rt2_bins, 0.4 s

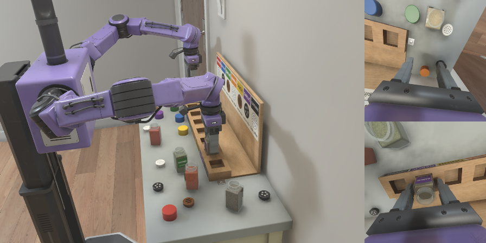R 524 -166 63, 0 0 -100, -1 100 0, 58. L 540 319 112, 0 0 -100, -7 100 0, 58. Base. Camera 340 -1089 660, 9 88 -47, 99 -13 -7

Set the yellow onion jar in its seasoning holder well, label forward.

0 128 128 155 128 128 128 97 110 127 137 128 128 127 99 128 128 128
